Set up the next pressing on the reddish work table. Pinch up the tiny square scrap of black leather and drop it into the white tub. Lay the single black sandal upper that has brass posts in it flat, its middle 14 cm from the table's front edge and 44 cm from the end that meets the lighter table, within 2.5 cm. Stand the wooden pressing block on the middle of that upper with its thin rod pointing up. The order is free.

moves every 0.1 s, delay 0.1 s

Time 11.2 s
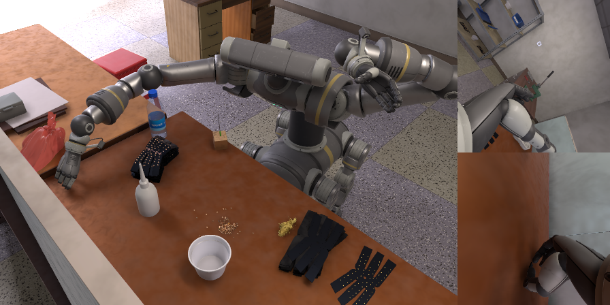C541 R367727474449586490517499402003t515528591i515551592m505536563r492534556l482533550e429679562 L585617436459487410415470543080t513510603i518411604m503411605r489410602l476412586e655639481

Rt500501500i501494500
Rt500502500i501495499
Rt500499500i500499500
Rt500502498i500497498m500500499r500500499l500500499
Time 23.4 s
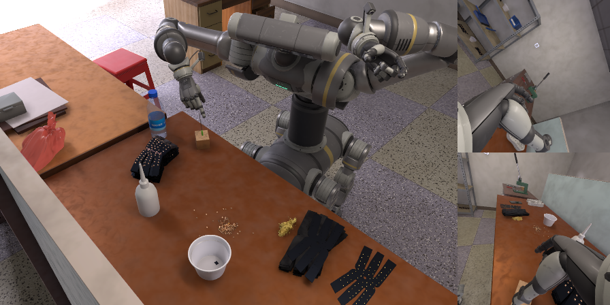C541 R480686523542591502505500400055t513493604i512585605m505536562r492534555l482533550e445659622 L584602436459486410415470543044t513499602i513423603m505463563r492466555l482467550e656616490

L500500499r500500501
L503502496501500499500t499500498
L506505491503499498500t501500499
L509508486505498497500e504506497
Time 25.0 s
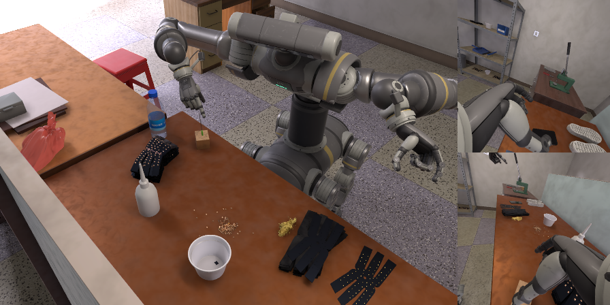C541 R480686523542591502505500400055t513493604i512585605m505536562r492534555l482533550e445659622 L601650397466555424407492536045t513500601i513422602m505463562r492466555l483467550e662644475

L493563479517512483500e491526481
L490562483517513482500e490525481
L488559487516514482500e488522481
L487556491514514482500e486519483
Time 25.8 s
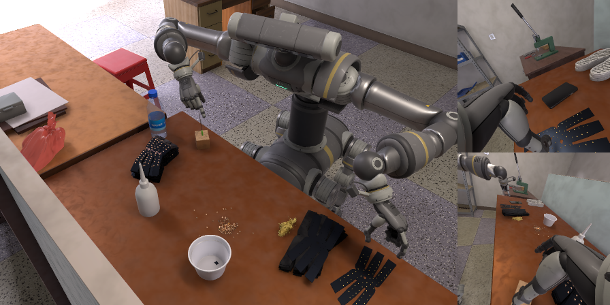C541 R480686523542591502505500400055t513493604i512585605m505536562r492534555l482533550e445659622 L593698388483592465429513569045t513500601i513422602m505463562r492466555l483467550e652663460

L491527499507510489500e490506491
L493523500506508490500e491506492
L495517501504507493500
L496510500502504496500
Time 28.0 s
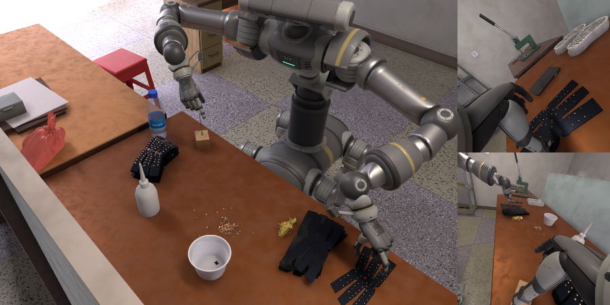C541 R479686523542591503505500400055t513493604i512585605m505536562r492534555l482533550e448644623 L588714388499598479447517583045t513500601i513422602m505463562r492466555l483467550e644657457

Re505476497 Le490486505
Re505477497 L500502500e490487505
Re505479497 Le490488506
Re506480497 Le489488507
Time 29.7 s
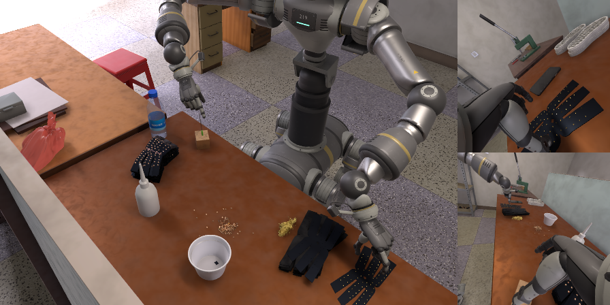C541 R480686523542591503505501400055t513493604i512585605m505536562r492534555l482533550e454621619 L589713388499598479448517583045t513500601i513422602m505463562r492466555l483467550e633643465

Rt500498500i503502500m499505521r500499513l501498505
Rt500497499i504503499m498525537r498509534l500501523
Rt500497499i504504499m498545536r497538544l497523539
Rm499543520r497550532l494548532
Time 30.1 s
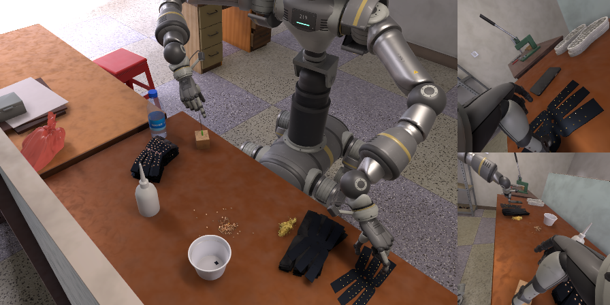C541 R480686523542591503505501400057t513492604i514586605m505537576r492532564l483531554e454621619 L589713388499598479448517583045t513500601i513422602m505463562r492466555l483467550e633643465

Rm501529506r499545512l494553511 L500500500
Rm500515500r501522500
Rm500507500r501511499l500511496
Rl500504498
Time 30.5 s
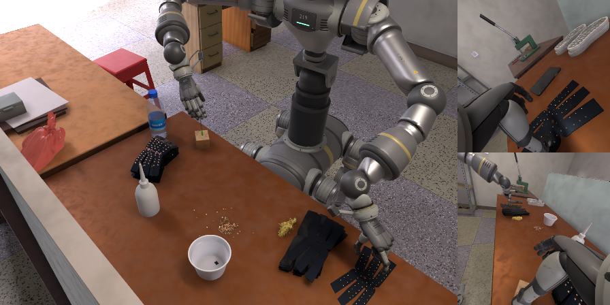C541 R480686523542591503505500400081t513490603i518589604m503587606r489585603l476584588e454621619 L589713388499598479447517583045t513500601i513422602m505463562r492466555l483467550e633643465

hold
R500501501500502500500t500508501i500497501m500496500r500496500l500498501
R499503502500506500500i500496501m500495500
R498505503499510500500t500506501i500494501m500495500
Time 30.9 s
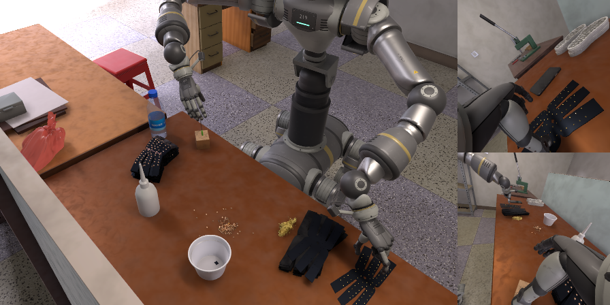C541 R480686523542591502504501400081t513491604i518588604m503589605r490589603l477587587e454621619 L589713388499598479447517583045t513500601i513422602m505463562r492466555l483467550e633643465

R498507504499513500500i500495500m500495500r500496499l500498501
R498509506500516500500t500506501i500498501m500499500l500498501
R498509507500518500500t499500500i500500499m500499500r500501500l500502499e503502512
R498509506500519500500t500499500i500499500m500499500r500499500l500499501e503507513
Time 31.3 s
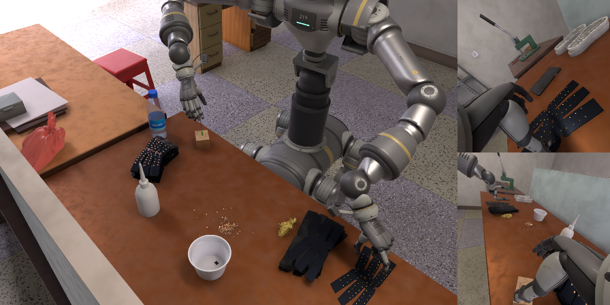C541 R479689525542591495488500401072t513497605i517582605m503583605r490583602l477583588e455620623 L589713388499598479447517583045t513500601i513422602m505463562r492466555l483467550e633643465

R498510506500519500500r500499500
R498511506500519500500
R497511506500520500500
R497510505500520500500
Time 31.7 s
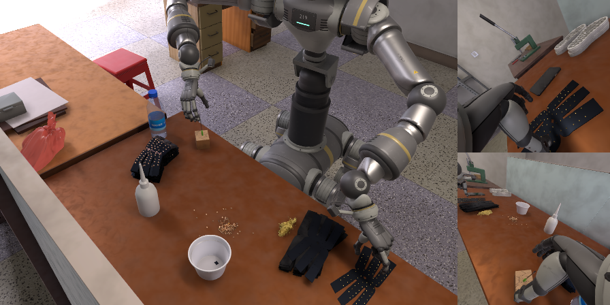C541 R478694527539591482458500409072t513497605i517581606m503582605r490582602l477582589e457625628 L589713388499598479448517583045t513500601i513422602m505463562r492466555l483467550e633643465

R498511504500520501500
R499511502500519501500
R499511501499519500500
R499511502499519500500 L500502498502500500500
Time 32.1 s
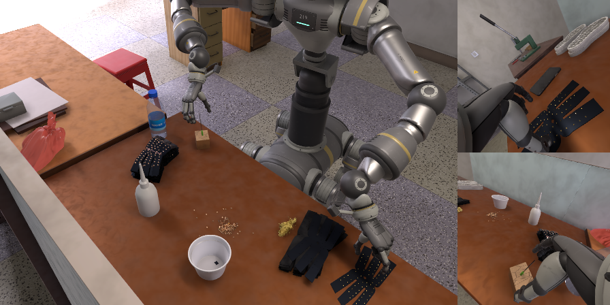C541 R477698529532591473436500423072t513497605i517581606m503582605r490582602l477582589e457630630 L589713388499598479447517583045t513500601i513422602m505463562r492466555l483467550e633643465

R500512502500519500500 L499505496505500500500
R500512500500519500500e497510484 L497509495507500500500
R500512499500519500500 L497512494509500500500
R500511498500519500500 L497513494510500500500
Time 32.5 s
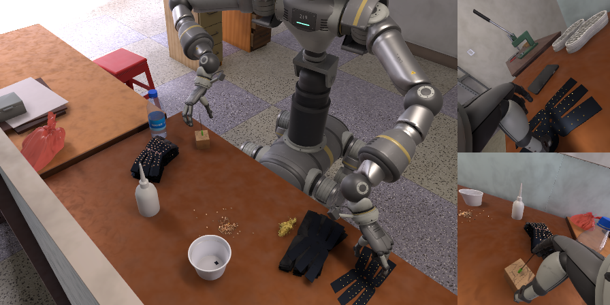C541 R476704529522591464415500447072t513497605i517581606m503582605r490582602l477582589e457635625 L588716387499599485447512584045t513500601i513422602m505463562r492466555l483467550e629644464

R501511498500519500500 L498511495509500500500
R502512497500517500500 L499512496507501500500
R502515495500513500500 L500513497505501500500
R502518493500508500500 L500512499
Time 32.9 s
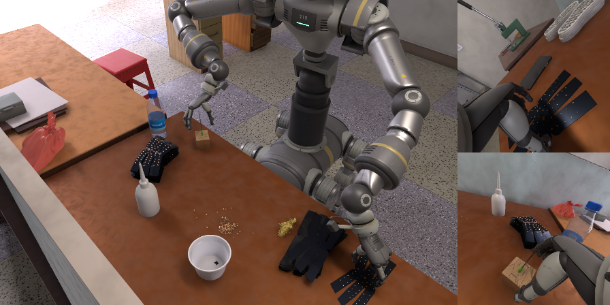C541 R476709528511591459404500473072t513497605i517581606m503582605r490582602l477582589e456642617 L587721385499600499448501585045t513500601i513422602m505463562r492466555l483467550e622647464

R502521491 L500509500
R502520491500501500500e502510484 L500506500
R502516493
R501510495
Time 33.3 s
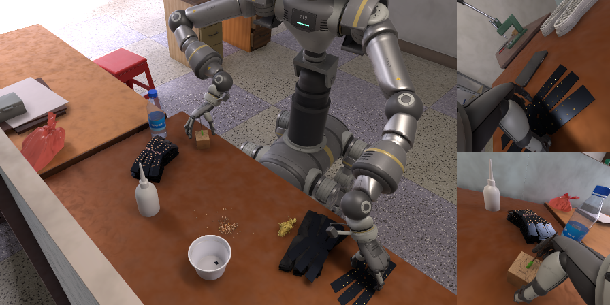C541 R477717525508591458402500480072t513497605i517581606m503582605r490582602l477582589e457648609 L587725385499600501448499586045t513500601i513422602m505463562r492466555l483467550e618649464

hold
Li500500501
hold
hold
Rt500503500i500498500m500497500r500496500l500499501
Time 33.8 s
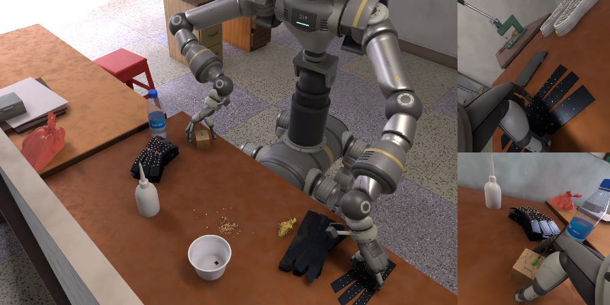C541 R477720523508591458402500480072t513497605i517581606m503582605r490582602l477582589e458649608 L587725385500600500448500586045t513500601i513422602m505463562r492466555l483467550e618649464

R500501500t500506500i500494500m500493500r500492500l500496502
Rt500509500i500491500m500490500r500490500l500493503
Rt500510500i500490500m500489500r500489500l500491502 Li499499500
Rt500510500i500490500m500489500r500489500l500490501
Rt500510500i500490500m500490500r500495500l500490500
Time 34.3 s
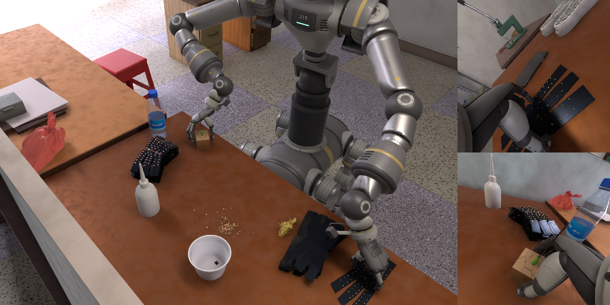C541 R477720524508591458402500480053t513506605i517572606m503572605r490571602l477575592e458649608 L587725385500600500448500586045t513500601i513422602m505463562r492466555l483467550e618649464

Rt500508500i500496500m500495500r500495500l500496500
Rt500503499i500499499m500500499r500496500l500496500 L501502500t500497496i500503496
Rt500511498i500496499m500498499 L501504500t500495494i501505494
Rt501519497i500491499m500496499r500498500 L500504500t500495494i501505494
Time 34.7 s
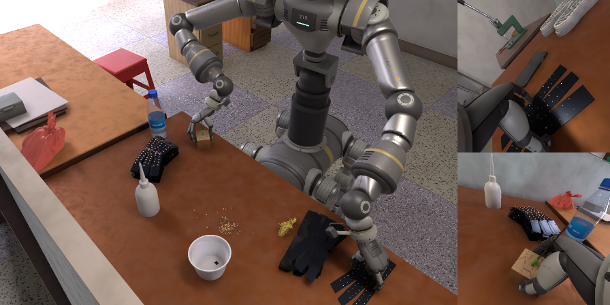C541 R477720524508591458402500480044t513510605i517567606m503566606r490565602l477566592e458649608 L587725385500600500448500586044t513499600i512422601m505463562r492466555l483467550e618649464

Rt501521496i500490499m500495499 L499503500t500495494i500505494
Rt500522496i500488498m500492499r500497499l500499500 L499502500t500499501i500503500
Ri500487498l500497500 Lt500496502i501507502m500500499r500500499l500500499
L500501500t499495502i501509502m500500497r500500497l500500498
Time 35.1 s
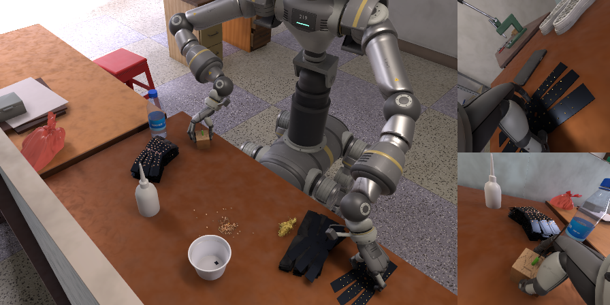C541 R477720523508591458402500480042t514512604i517567605m503566605r490565602l477564592e458649608 L587727385499600501448499586039t513495594i512423595m505463562r492466555l483467550e618650464

Lt500494500i501508500
Lm500500497l501500498
Lm500500497r500500498l501500498
Lr500500498
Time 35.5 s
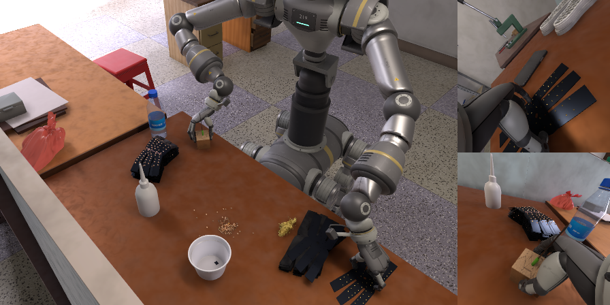C541 R477720524508591458402500480042t513511605i518566605m503565606r489565602l476561592e458649608 L587726384499600500448499585039t513496596i512425596m505463559r492466553l482467548e617650464

L500498501m500500497r500500498l500500498
L499490502
L499478501r500499498
L499469502
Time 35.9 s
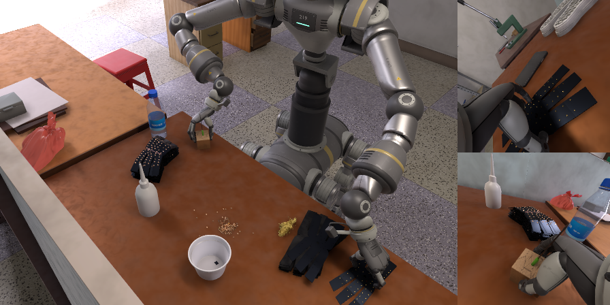C541 R477720523508591458402500480042t513511605i518566605m503565606r489564602l476561592e457649608 L587723385499600501448499586039t513496596i512425596m505463555r492466550l482467546e619649464

R499496500 L497462503501503500500m500500499l500499499
R500491500 L495455504501509500500
R500484500 L490454510500514500500
R501478499 L483459519500517500500r500499499l500499499
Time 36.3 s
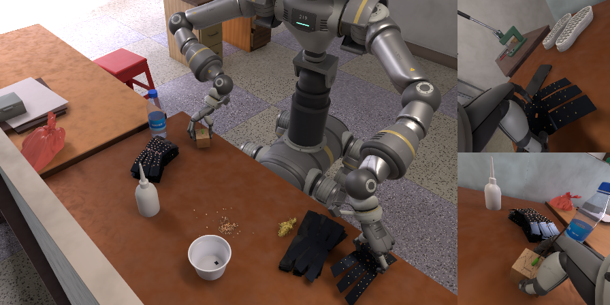C541 R477717523508591458402500480042t513511605i518566605m503565606r489564602l476561592e457649608 L585706387499600501456499590039t513496596i512425596m505463554r492466549l482466545e627641463

R502478498t499522495i500488498 L474471527500518500500
R503483497e498491497 L467485533500518500500
R502490497 L464496537501518500500
R502496498 L463500537501517500500
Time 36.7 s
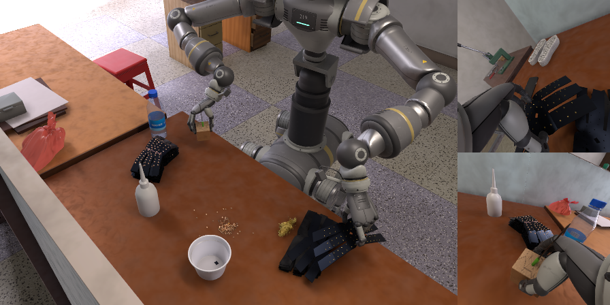C541 R478709523508591458402500480042t513511604i518566605m503565606r489565602l476561592e456645608 L575695397500600501478499598039t513496596i512425596m505463554r492465548l482466544e635635464

R501499500 L463503538500517500500
L463503538500518500500
L464502538500518500500
L464501537500518500500
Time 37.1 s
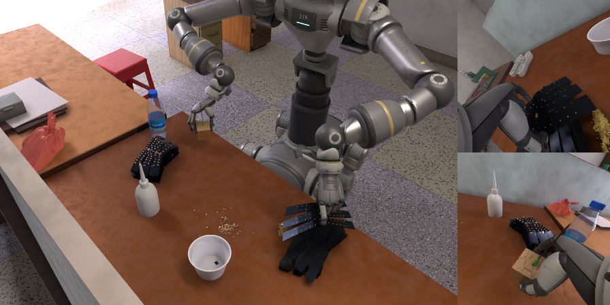C541 R478708522508591458402500480042t513511604i518566605m503565606r489565602l476561592e456644608 L559696414500600501505499600039t513496596i512425596m505463554r492465548l482466544e634635463

L463502537501518500500e486500496
L463502537501518500500
L463502538500518500500
L463502538500518500500
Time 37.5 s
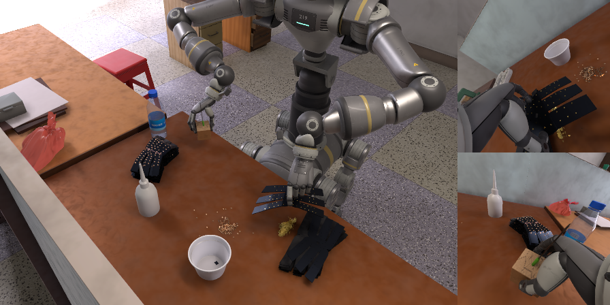C541 R478708522508591458402500480042t513511604i518566605m503565606r489565602l476561592e456645608 L542697433501600501535499594039t513496596i512425596m505463554r492465548l482466544e629636462

L463502538501518500500
L463502537500518500500
L463502538500518500500
L464502538500518500500
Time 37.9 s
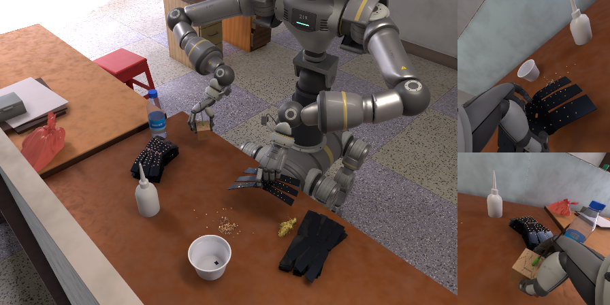C541 R478708522508591458402500480042t513511604i518566605m503565606r489565602l476561592e456645608 L526698449501600500559499581039t513496596i512425596m505463554r492465548l482466544e619639461

L464505537500517500500
L465510536501517501500
L469520531501516501500e472509504
L477532524500513500500
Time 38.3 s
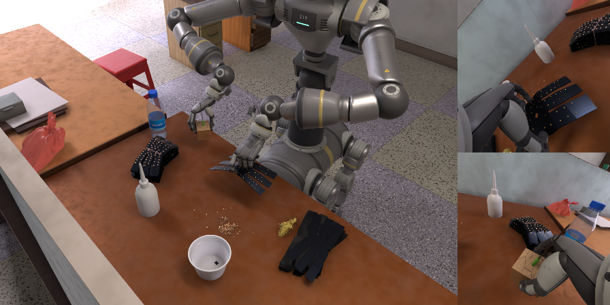C541 R478708522508591458402500480042t513511604i518566605m503565606r489565602l476561592e456645608 L510701465501600501578499563039t513496596i512425596m505463554r492465548l482466544e606641462

L485538515500509500500
L492538508
L496533504
L498528503
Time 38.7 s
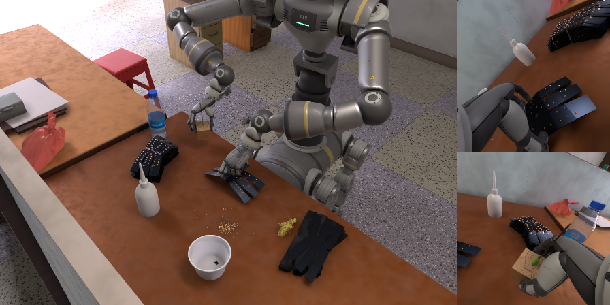C541 R478708522508591458402500480042t513511604i518566605m503565606r489565602l476561592e456645608 L504717471501600501584498554039t513496596i512425596m505463554r492465548l482466544e598649465

L499522501
L499516501
L500509501
L500504500
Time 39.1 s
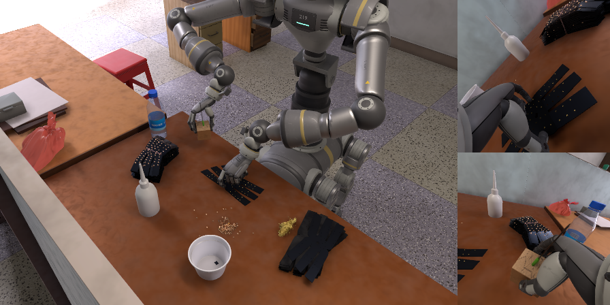C541 R478708522508591458402500480042t513511604i518566605m503565606r489565602l476561592e456645608 L504725472501600501584498554039t513496596i512425596m505463554r492465548l482466544e596654467

hold
L500500500
hold
hold
Lt500495499i501506500
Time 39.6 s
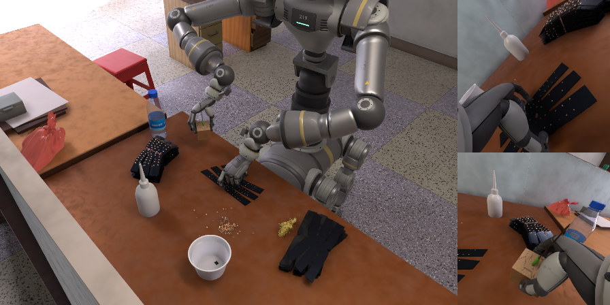C541 R478708522508591458402500480042t513511604i518566605m503565606r489565602l476561592e456645608 L504726472501600501584499554039t513496596i512425596m505463554r492465548l482466544e596655468

Lt500498500i500502500
Rt500522496i499488498m501492498r501497500 L500499500t500500501i500500501
Lt500501501i500499501
Lt500502502i500498502
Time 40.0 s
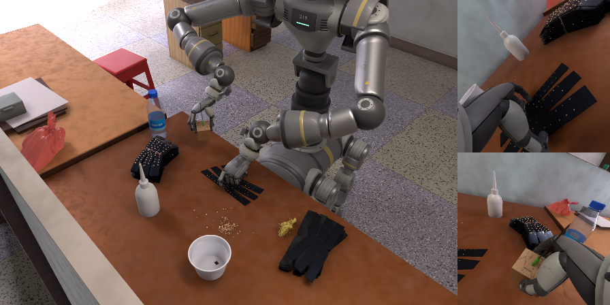C541 R478708522508591458402500480042t513511604i517566605m503565605r490565602l476561592e456645608 L504726472501600501584499554039t513496597i512425597m505463554r492465548l482466544e596655468

Lt500504504i500497504m500500502r500500502l500500501
Lt500503503i500497504m500500505r500502503l500501503
hold
Lt500501501i500497502m500500503r500501502
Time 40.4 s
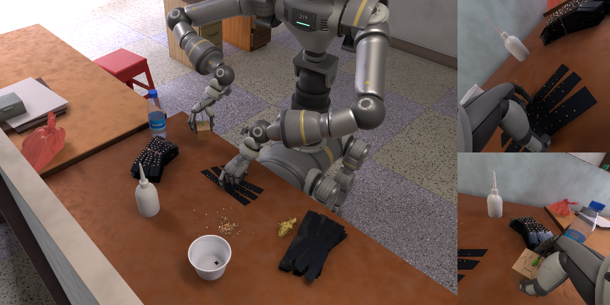C541 R478708522508591458402500480042t513511604i517566605m504565605r490565602l476561592e456645608 L504725472501600501584499554043t513499600i512423601m505463556r492465550l482466545e596654468

Ll500500501
R501500498 L500501500500500499500i501496501
R504500490 L501496500i501495500r500500501
R509500481 L501488498
R514500472 L503475493499500500500i500500499m500500501r500500501l501500501
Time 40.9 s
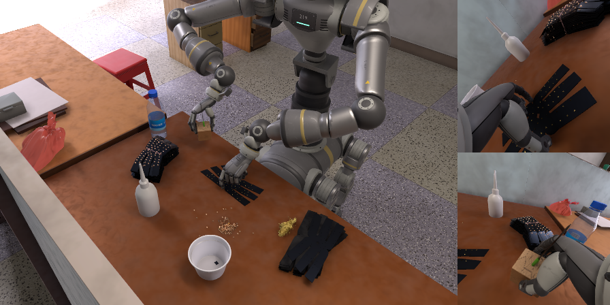C541 R479709521508591458402500480042t513511604i517566605m504565605r490565602l476561592e456645606 L504724472501600500584499554046t513500601i513420603m505463559r492466552l482466547e596654467

R518500465e506508459 L507466488498500501500m500500502r500500502l501501502
R521501459e510508452 L514468477496500503500i500502500m500500502l500500501
R522501455e514509451 L520474465494500504500m500500502l500500501
R524501453e518509451 L524482458493500504500r500500501l500500501
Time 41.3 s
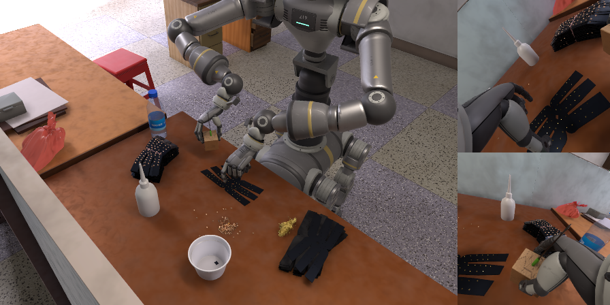C541 R486709506508591458402500480042t513511604i517566605m504565605r490565602l476561592e459649589 L507712466499600497584503554045t513500601i513421602m505463561r492466554l482467549e602647464

R523501454e520508453 L525487456493500504500
R522502457e522507458 L525490455493500504500
R520503460e522506463 L525491454493500504500
R517507466e521506470 L526490455492500504500
